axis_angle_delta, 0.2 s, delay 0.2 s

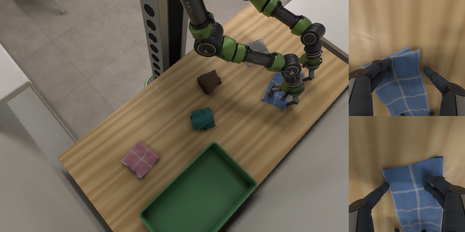R 597 -1 798, 2 0 -100, -100 -3 -2, 73, tips 0 -46 146, 12 45 146, -12 44 146. L 596 175 798, 1 0 -100, 96 -27 1, 66, tips 0 44 145, 12 -39 147, -12 -41 147. Base. Camera 454 -661 1750, -20 26 -94, 78 63 1

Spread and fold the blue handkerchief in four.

right position: 0.8 0.0 -0.2; gripper: 7.2; thumb: 0.0 -0.1 0.0; index: 0.0 -0.3 0.0; middle: 0.0 0.0 0.0
left position: 0.7 -0.2 -0.2; rotation: -0.51 -0.86 -0.05 0.4; gripper: 6.6; thumb: 0.0 0.0 0.0; index: 0.0 -0.1 0.0; middle: 0.0 0.0 0.0
base: 0.0 0.0 0.0
